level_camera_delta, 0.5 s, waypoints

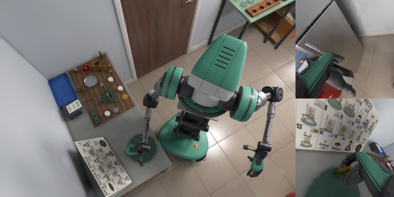R -202 1532 202, -1 100 1, -100 -1 2, 17, tips 8 30 123, 26 61 125, 6 64 125, -10 43 56, -22 42 51. L 614 1490 110, 0 100 1, 18 -1 98, 96, tips 15 12 123, 21 -106 124, 4 -106 125, -13 -107 122, -28 -104 102. Base. Camera 1609, -5 92 39, 100 5 0

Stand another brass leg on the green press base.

R500488500500500500507t506497501i499506500m500502500r500498509l501498507 L500500500 B500500500
